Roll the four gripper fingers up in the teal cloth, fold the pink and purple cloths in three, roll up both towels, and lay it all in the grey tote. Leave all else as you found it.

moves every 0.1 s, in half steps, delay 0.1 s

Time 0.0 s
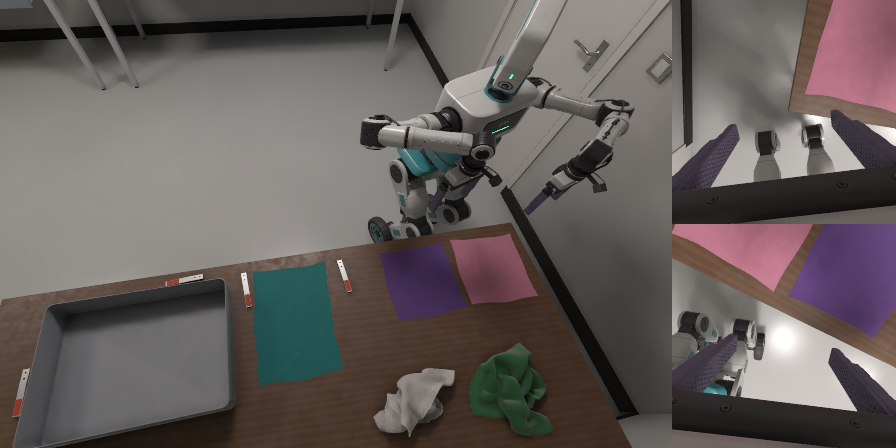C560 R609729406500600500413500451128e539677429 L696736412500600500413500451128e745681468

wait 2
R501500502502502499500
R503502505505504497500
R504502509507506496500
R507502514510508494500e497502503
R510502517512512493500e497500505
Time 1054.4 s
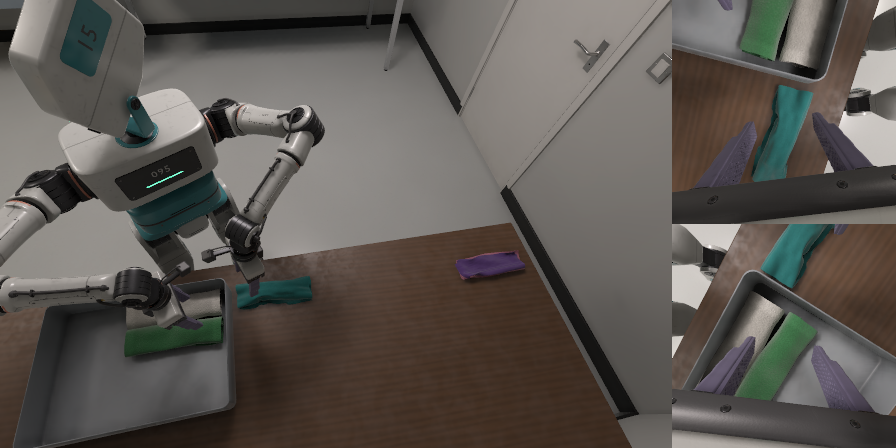C560 R417736311513599508553500415079e336656294 L450735332487599492447500585079e489652404

R572502557501528494500e563486512 L543504511496528507500
R569504554501526494514e562484516 L539504510497526505514
R562504549504526493500e558488517 L533504508499526506500
R559506544504524493505 L533506508499524506505
R556508539501520494500 L533510508499520504500
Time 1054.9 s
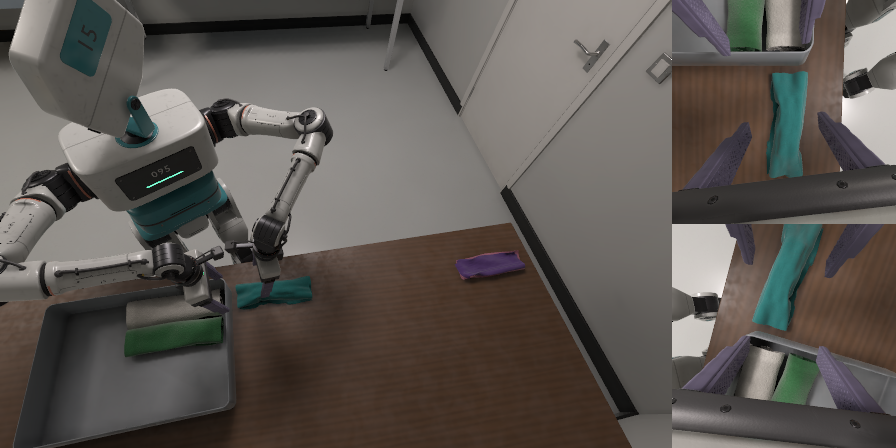C560 R436737325520598506530500405098e353653299 L460737335479598494470499595098e495658410

R552508538501518494505 L529510507497518503505
R546508532501516496500 L525510506497514503500
R543510527501512496505e543498519 L525510506500512502505
R538512522501508496500e537500518 L523512506500510500500
R533514517500506498500e532506514 L521514505500506500500
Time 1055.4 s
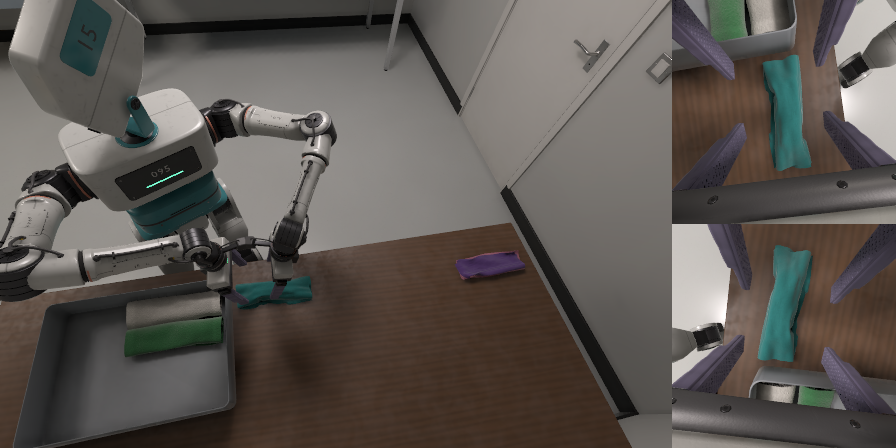C560 R448740334523597504517500401108e366653304 L468740337476597496483500599108e498663413

R530518512500504498500e530510512 L519518507500504500500
R527522509500504498500 L517522506
R523528508 L516528504500502500500
R521534507 L514534503
R517538504 L512538503e503514503
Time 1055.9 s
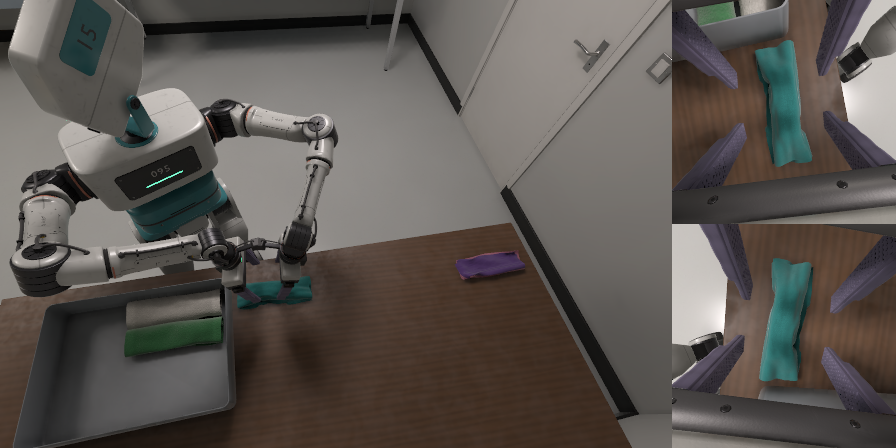C560 R455746336524597503514500401108e373657306 L472746338476597497486500599108e499667414

R513538505500502500500 L509538504e502510500
R508524502 L505524503
hold
hold
hold
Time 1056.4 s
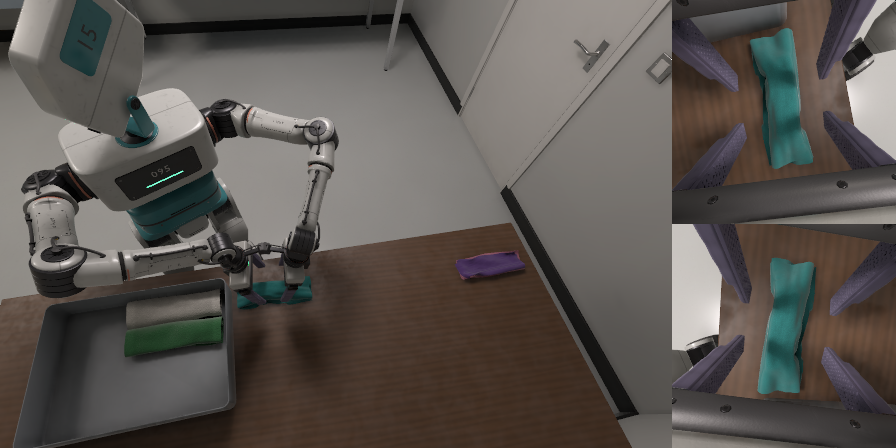C560 R457752337524597503513500401108e376660307 L473752339476597497486500599108e499668414

hold
R500520500500500500497 L500520500500502500500
R501540502500502500496 L502540500500502500496
R501548502 L502550500500502500500
R502548500500502500500e513518505 L500548500500502500494
R502548500500502500497 L500548500500502500500
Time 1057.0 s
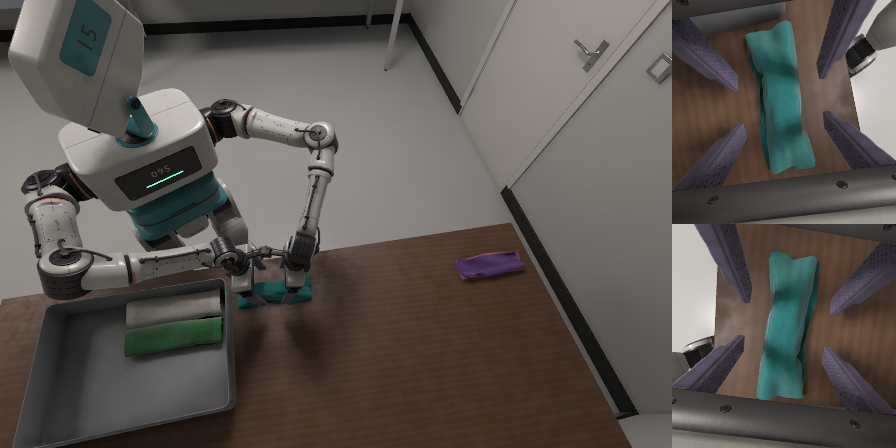C560 R457760337524597503512500401104e379665308 L474760339476597497488500599106e499673412

R501546502500502500496 L502548500498502500500e500518494
R500546502 L502546500498502500500e498516491
R500544500500502500500 L500542498500502500500
R502526500 L500528498500502500500
R500508500
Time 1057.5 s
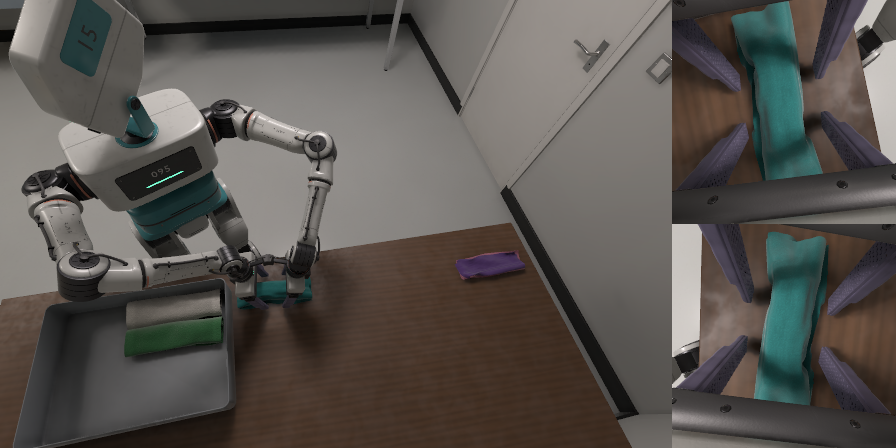C560 R458773337524597503510500401100e382671309 L474773339476597498490500599102e499679410

hold
hold
hold
R500500500
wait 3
R500500500500500500466 L500500500500500500464
hold
hold
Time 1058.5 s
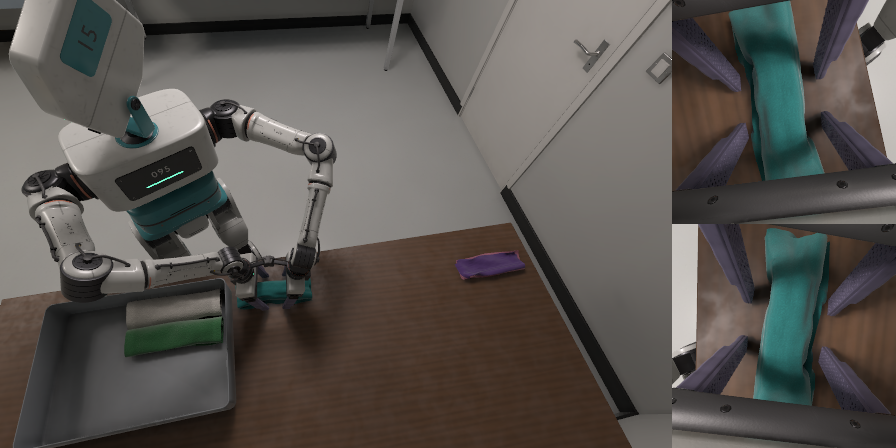C560 R458773337524597503510500401100e382671309 L474773339476597497490500599102e499679410

hold
hold
hold
hold
hold
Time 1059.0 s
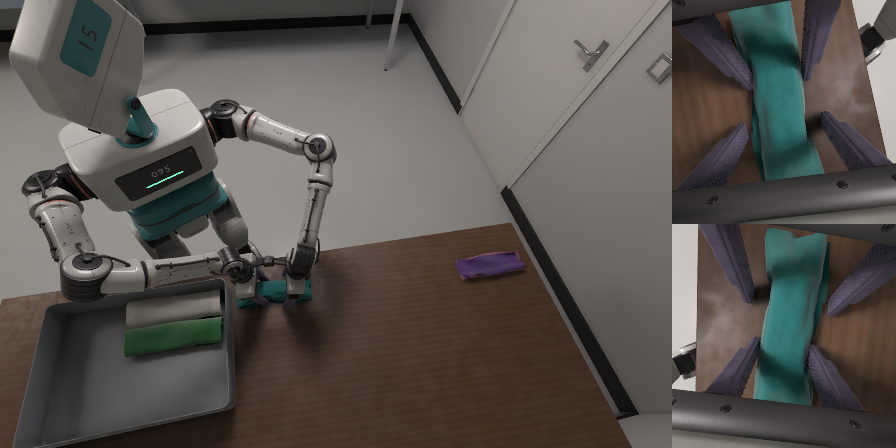C560 R458773337524597503510500401066e382671309 L474773339476597497490500599091e499679410

hold
hold
R500500500500500500460 L500500502500500500460
R500500500500500500490 L500500502500500500460
R500500500500500500490 L500500500500500500490
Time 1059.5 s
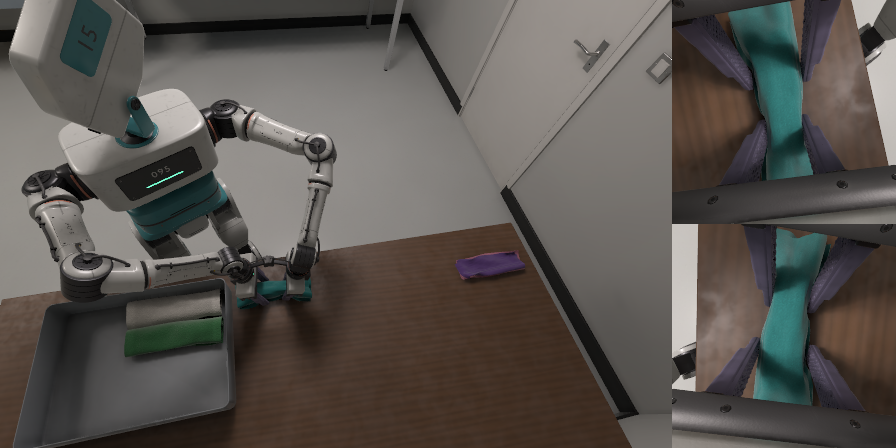C560 R458773337524597503510500401066e382671309 L474772339476597496490501599035e499679410

R500500500500500500460 L501502502502500500490
R500500500500500500460 L500504502502500500490
R500500500500500500490 L500502500502500500490
R500500500500500500490 L498502500500500500490
R500500500500500500490 L500500500500500500490
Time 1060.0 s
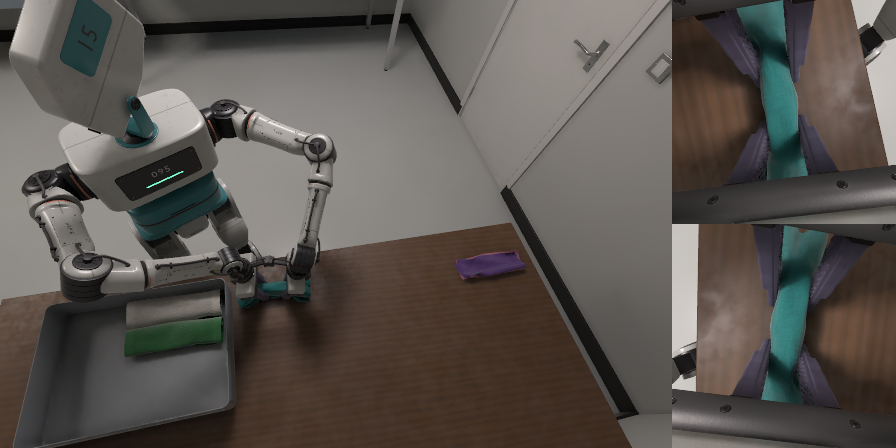C560 R457773337524597503510500401034e382671309 L474773339476597498490500599035e499679410

R500500500500500500490 L500500502500500500490
R500500500500500500490 L500500500500500500490
L500500500500500500490
hold
hold
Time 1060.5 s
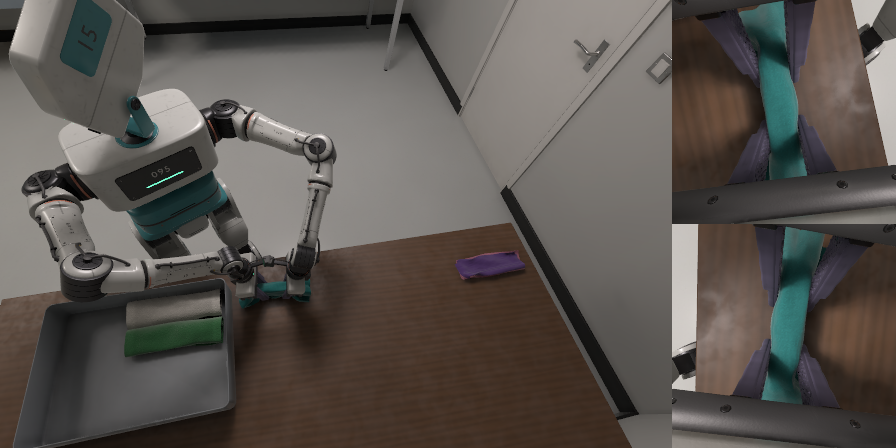C560 R458773337524597502510500401033e382671309 L474773339476597498490499599035e499679410

hold
hold
hold
hold
hold
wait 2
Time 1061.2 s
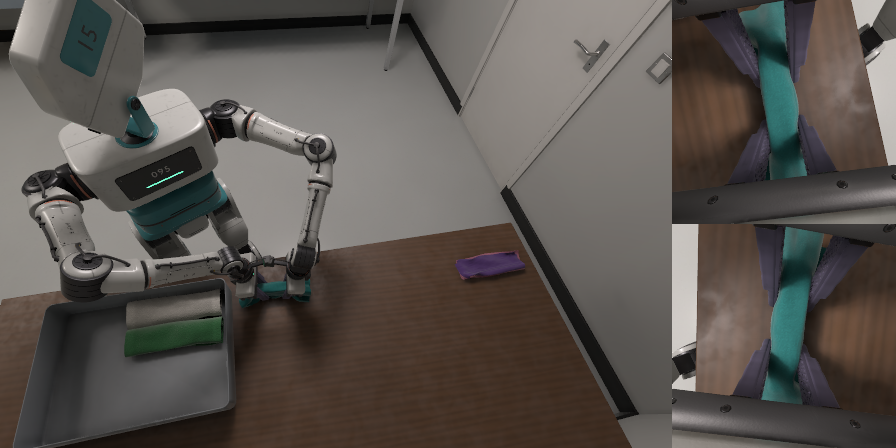C560 R458773338524597502510500401033e382671309 L474773339476597498490500599035e499679410

hold
hold
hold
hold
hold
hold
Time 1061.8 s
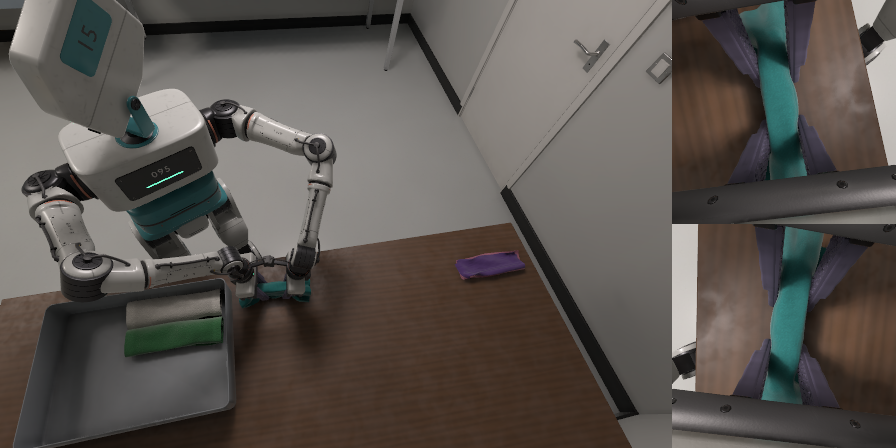C560 R458773337524597502510500401033e382671309 L474773339476597498490500599035e499679410

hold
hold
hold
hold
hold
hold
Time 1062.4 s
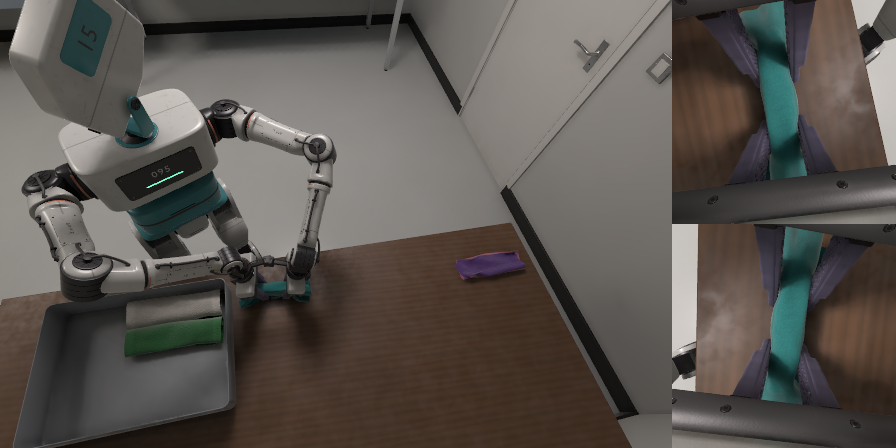C560 R458773338524597502510500401033e382671309 L474773339476597498490500599035e499679410

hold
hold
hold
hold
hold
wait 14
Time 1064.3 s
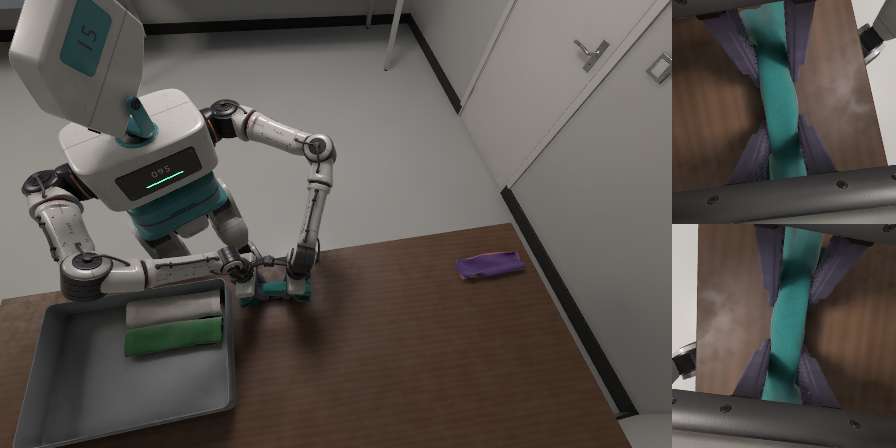C560 R458773338524597502510500401033e382671309 L474773339476597498490499599034e499679410

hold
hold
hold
R500490500 L500492500
R500480500 L500480500
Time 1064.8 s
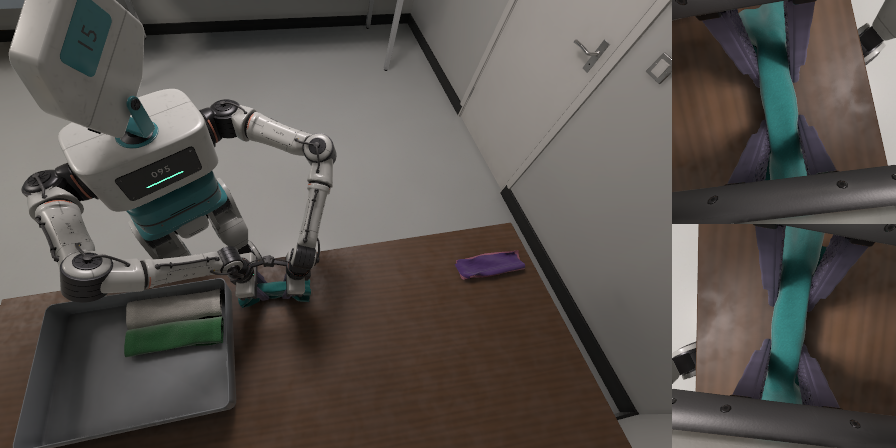C560 R457772338524597502510500401033e382670309 L474772339476597498490499599035e499679410

R502476499 L500474500
R500476498 L499476498
R500474500 L500476500
R502474500 L500476502500500500490
R502474500 L500476500500500500490
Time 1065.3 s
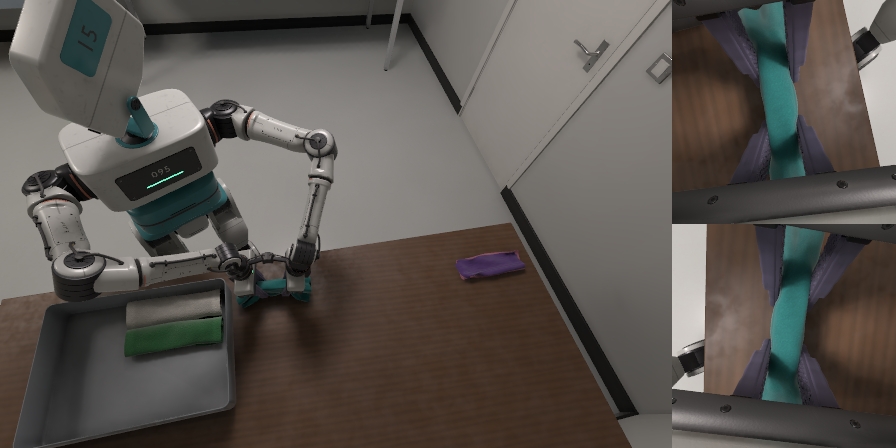C560 R457766338524597503510500401033e380667308 L474766339476597497489500599032e499676412

R500474500 L500476500500500500490e498480500
R500476500 L498476500e498482500
R500476500 L498476500
R500476500e497480503 L500476500
R502476500e497482503 L500478500
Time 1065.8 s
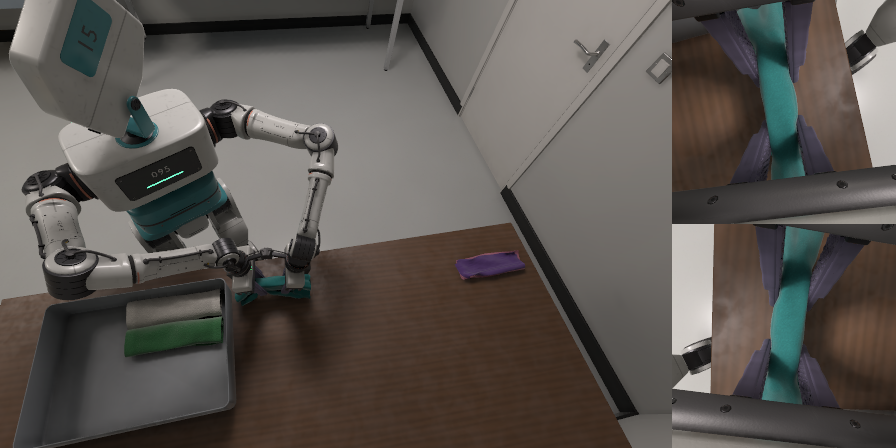C560 R457759337524597503511500401033e378663308 L474759339476597497490500599031e499672412

L500486500
R500494500
R500498500
hold
hold
R500474500 L498474500
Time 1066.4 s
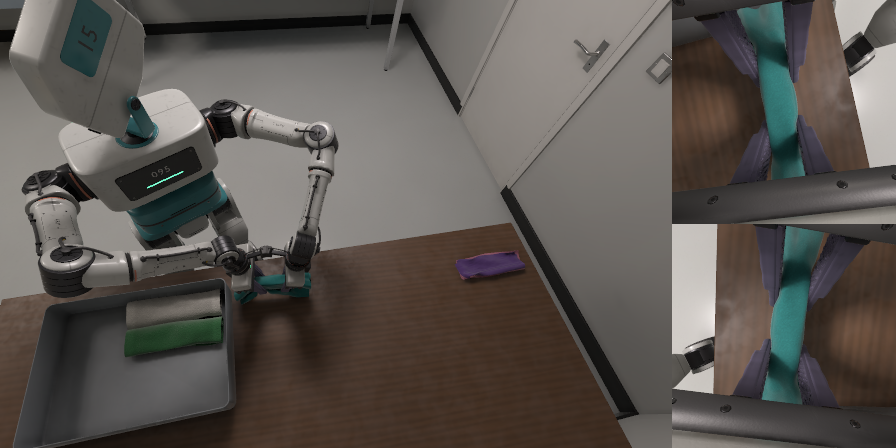C560 R458757337524597503511500401033e378662308 L474757339476597497490500599031e499671413

R500448500500498500500 L498448500500498500500
R500436498500496500500 L498436500500496500500
R500440498500496500500 L499440498500496500500e497470505
R501444496500496500500 L499446498500496500500e495470503
R499448496500494500500 L499448498500494500500e495474503
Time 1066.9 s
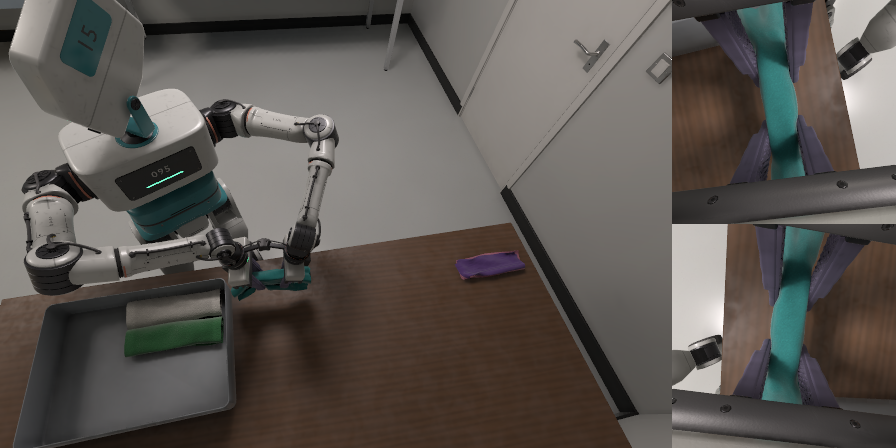C560 R458744337524597503513500401033e375656308 L474744339476597497487500599031e499664415

R499452496500492500500 L498452500500492500500
R500454494500494500500 L499456498500492500500
R499462496500494500500 L497462497500494500500
R500466494500492500500e489484501 L497466495500492500500
R498470491500492500500 L495470495500492500500
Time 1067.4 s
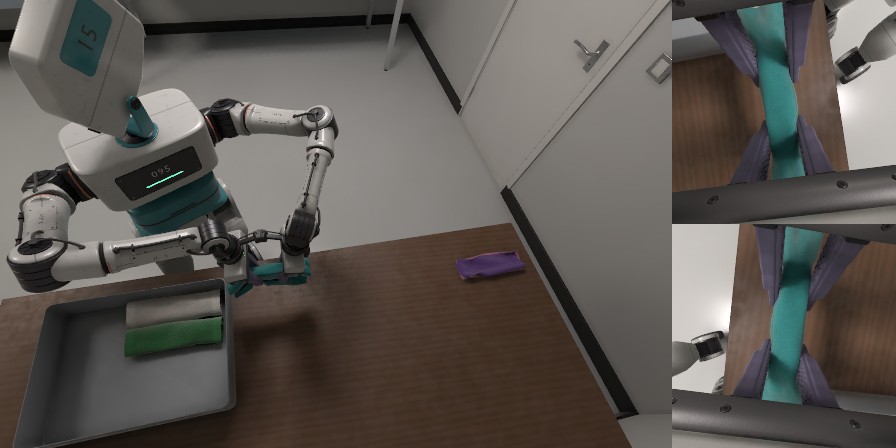C560 R457732335523597504519500402033e372652308 L474732339477597495481500598031e498660416

R497472489500492500500 L493474494500492500500
R493474486500490498500 L490476491500490500500
R492476482500488498500 L488476489500488500500
R489476479500488500500 L485476486500488500500e490482489
R485478476500488500500 L482478481500488500500e487480486
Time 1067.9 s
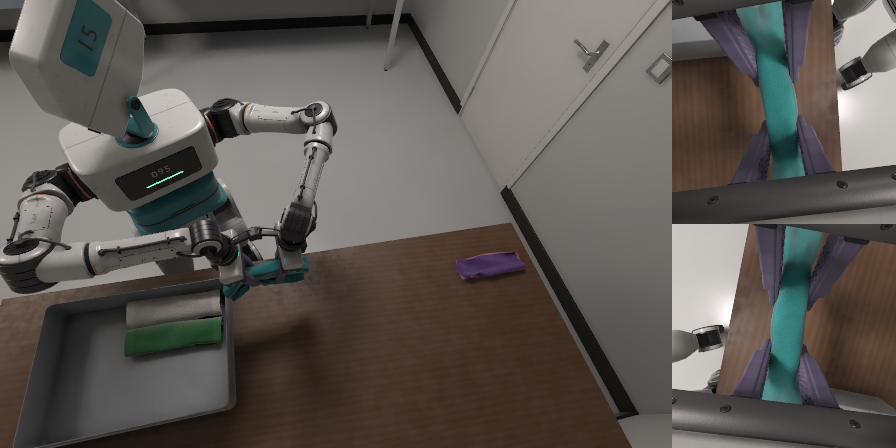C560 R456725331523597507529500404033e368651305 L471725336477597493471500596031e496656415

R484480473500486500500 L478480480500486500500
R482482473500486500500 L477482478500484500500
R481484470500486500500 L477486476500484502500
R479488468500484500500 L473488475500484502500
R478492466500482500500 L474492473500482500500
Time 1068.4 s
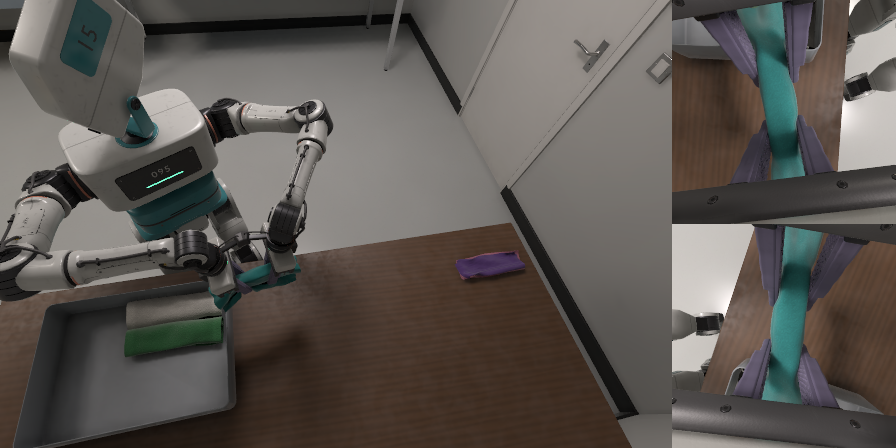C560 R451720323522597510541500409033e361653302 L465720330478597490459500591031e493653411

R479494468500484500500 L473496475500484500500
R486496480500490500500e487498495 L484498483500490500500
hold
hold
hold
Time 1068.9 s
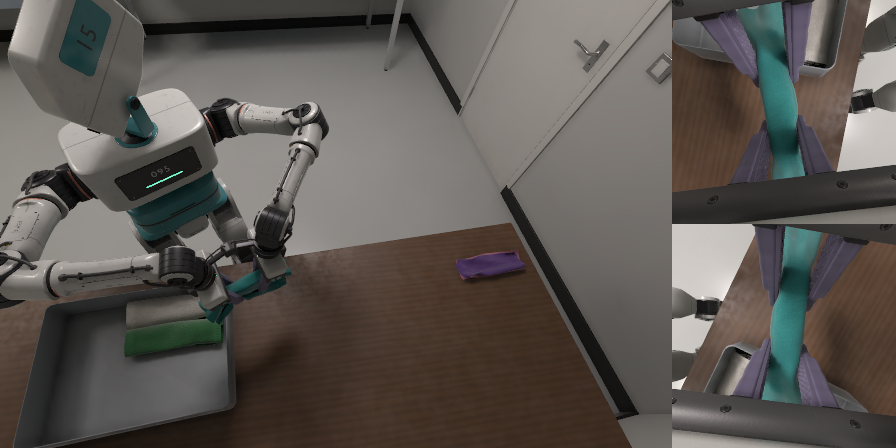C560 R447719318521597512550500413033e358653300 L461719326479597488450500587031e491652408

hold
hold
hold
B500500498
B501500496
B502500494
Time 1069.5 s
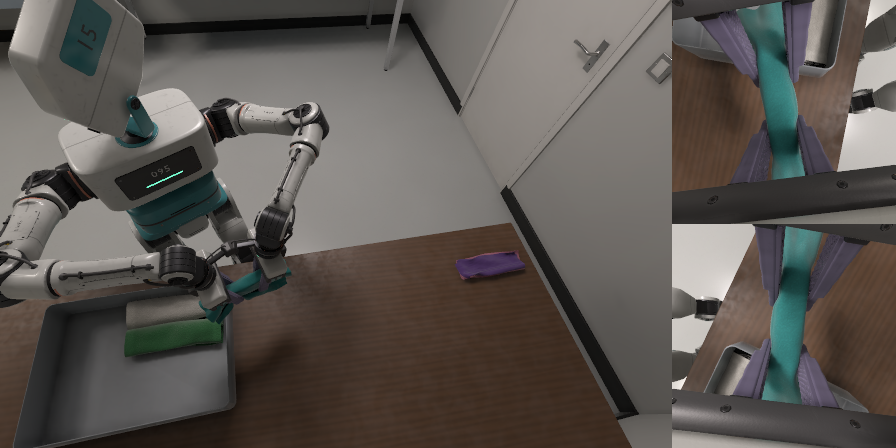C560 R446719317521597512549500413033e358653300 L461719326479597488451500587031e491652407

B502500492
B502500489
B502500487
B503500486
B503500485
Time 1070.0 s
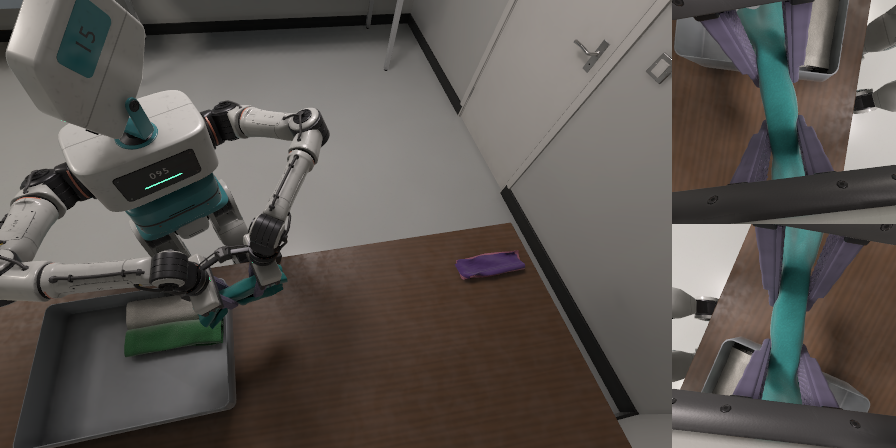C560 R443719313521597511545500411033e354653300 L458719321478597489455500589031e492652401

B504500484
B504500484
B503500484
B503500484
B503500484
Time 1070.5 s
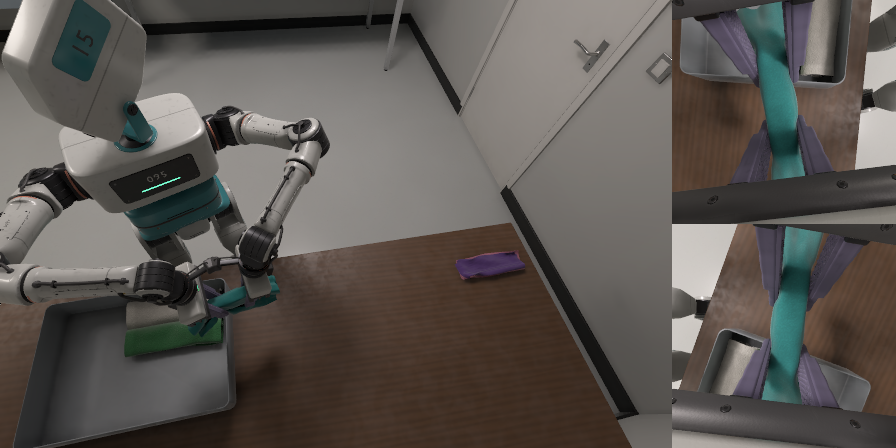C560 R438720308522597510540500408033e348653300 L453719314478597491460500592031e492652392

B503500486
B503500488
B502500489
B502500491
B501500494
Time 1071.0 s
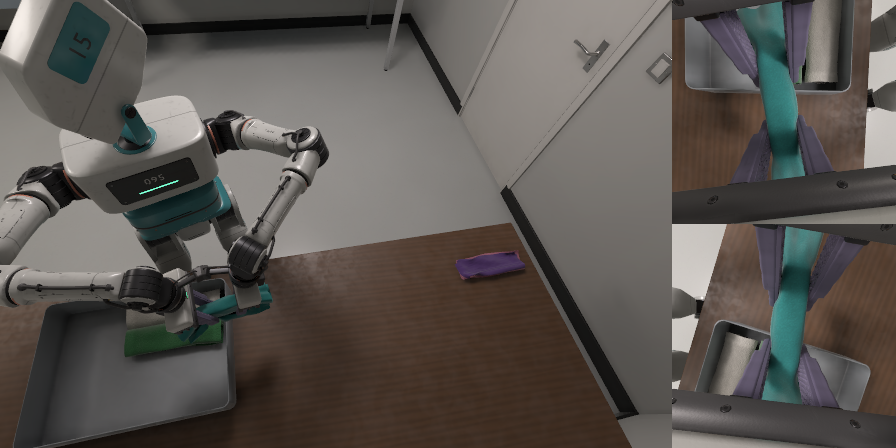C560 R434720304522597509535500407033e343653300 L449720310477597492465500594031e491652385

B501500496
hold
B500500498
B501500497
B502500494
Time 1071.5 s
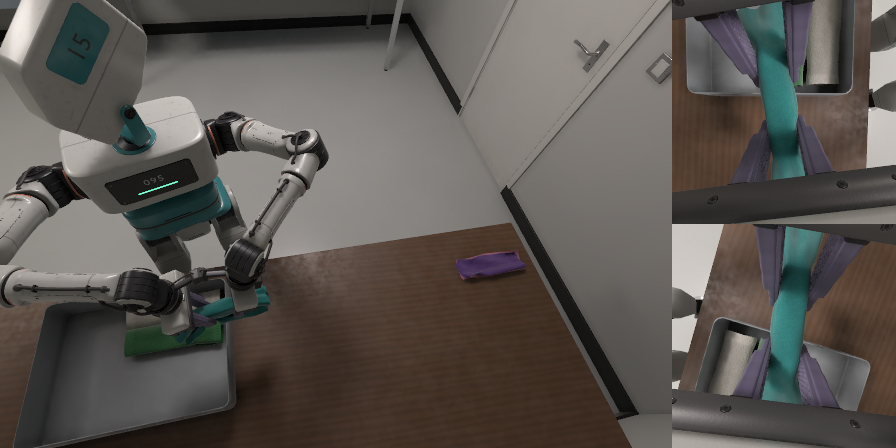C560 R433719303522597508534500406033e342653300 L448719308477597492466500594031e491652384

B502500491
B502500489
B503500487
B503500485
B503500484
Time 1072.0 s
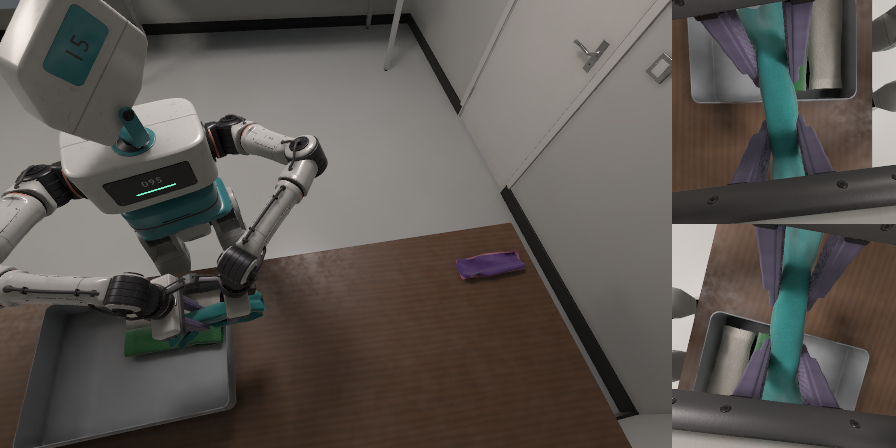C560 R428720299523597507530500405033e338653300 L444720304477597493470500595031e491652377

B503500484
B504500484
B504500484
B503500484
B503499485
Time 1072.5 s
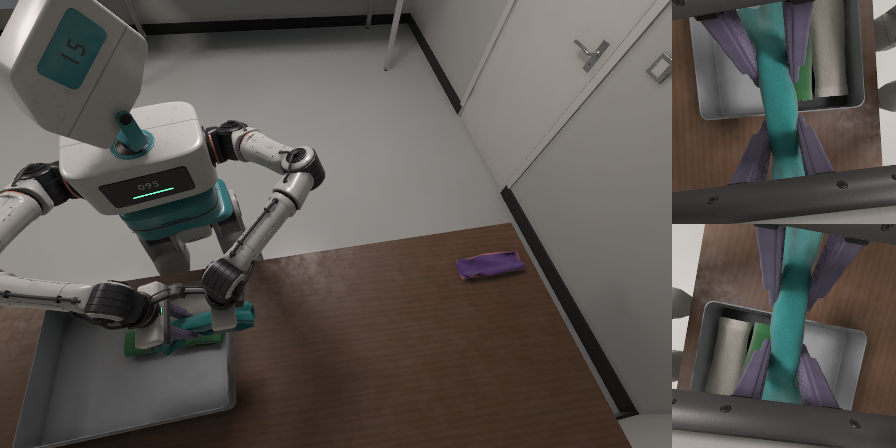C560 R422720294523597506524500403033e332653301 L438720298476597494476500597031e489652369

B503499486
B502500488
B502501490
B502500493
B501500495
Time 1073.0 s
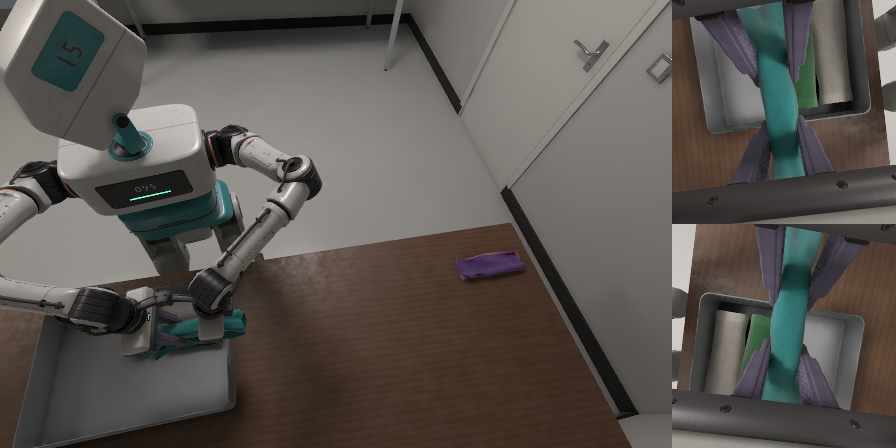C560 R418719291523597505520500402033e328653302 L434719295476597495480500598031e488652362

hold
B500500498
B501500497
B502500494
B502500491
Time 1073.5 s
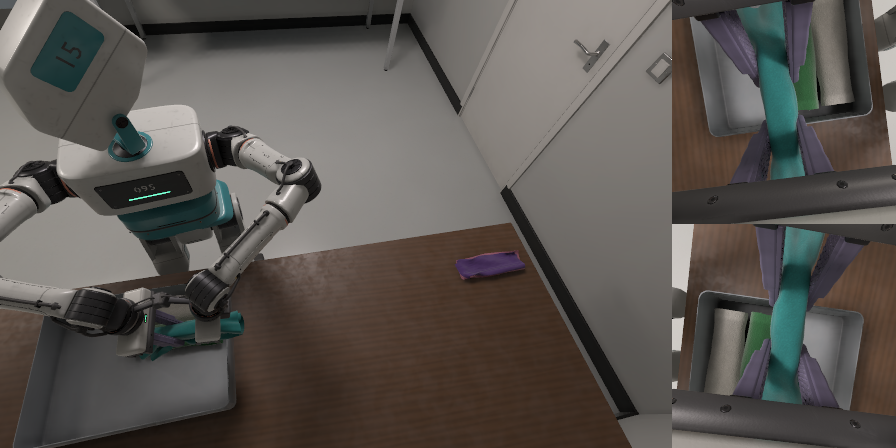C560 R416720290523597505519500402033e327653302 L432720293476597496481500598031e487652361

B502500488
B503500486
B503500485
B503500484
B503500484
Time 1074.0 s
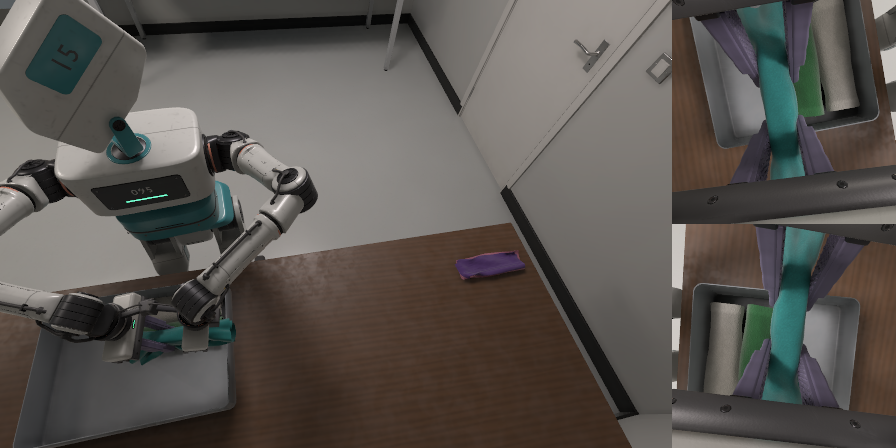C560 R411720287524597503513500401033e322653304 L427720289476597497487500599031e485652353

B504500485
B504500486
B503500487
B502500489
B501500492
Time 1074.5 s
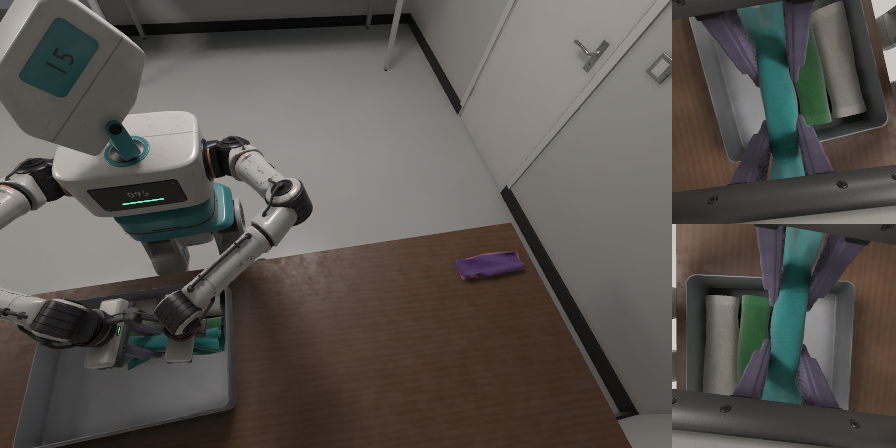C560 R405720283524597502508500400033e317653305 L421720285476597498492500600031e483652346

B501500495
hold
hold
hold
R500500500
R500500500
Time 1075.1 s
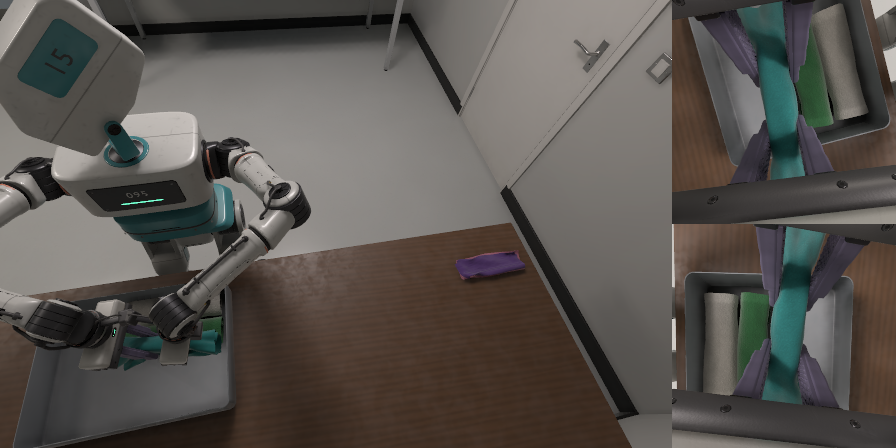C560 R404720283524597502508500400033e316653305 L420720284476597498493500600031e482652345

R499502496 L499502496
R495510472500496500500 L494510476500496500500
R488520448500492500500 L487520451500492500500
R485526436500490500500 L486528441500490500500
R487526439500490500500 L486528443498490500500
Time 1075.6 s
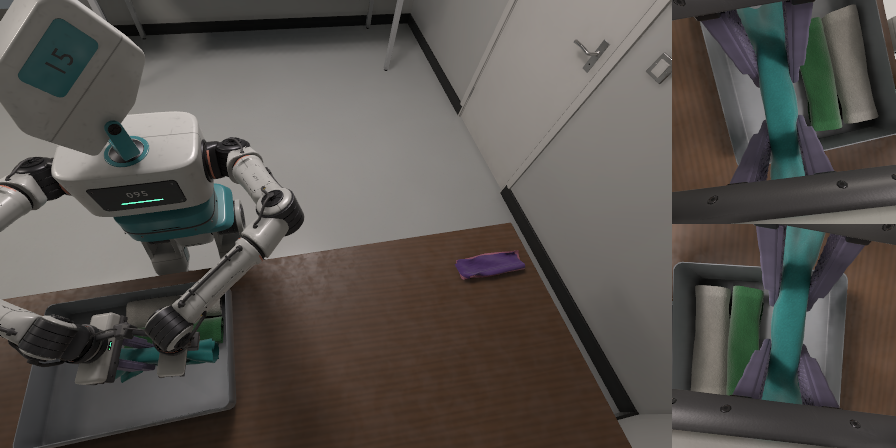C560 R402724273524597504513501401033e318659303 L418724276476597498488499599031e477655339

R489526446498492500500 L488526450498490500500
R491526452498492500500e516518496 L490526456498492500500e465516477
R492528459498494500500 L491528463498492500500e469514482
R492528467498494500500 L491530469498494500500e475518483
R493530478 L493530478498496500500e485520488
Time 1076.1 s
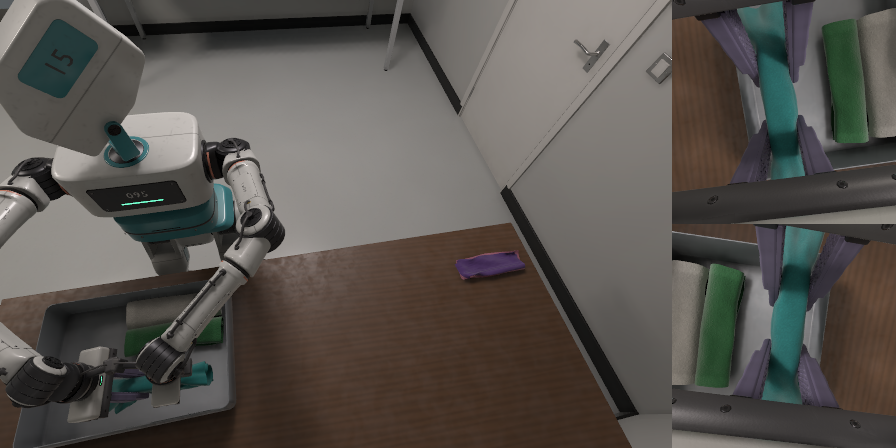C560 R399732261524597505520500402033e322665301 L415732264476597496481499598031e467661333

R496530484 L496530484e490518491
R498532493 L498532493498498500500e496516493
R499532498 L499532498e501514496
R498534501 L498534500e501516496
R498534501500500500500 L498536500e499516496
